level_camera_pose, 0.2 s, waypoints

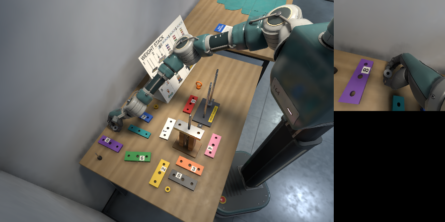R -293 849 487, -22 93 -28, -79 0 62, 24, tips 15 27 124, 24 66 125, 7 66 126, -10 40 66, -21 39 59. Base. Camera 868, -3 82 57, 100 4 0
R427712372478593472421500562024t500500500i500500500m500500500r500500500l500500500 B500500500

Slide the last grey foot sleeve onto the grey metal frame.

R427712372478593472421500562020t500499500i500495500m500497500
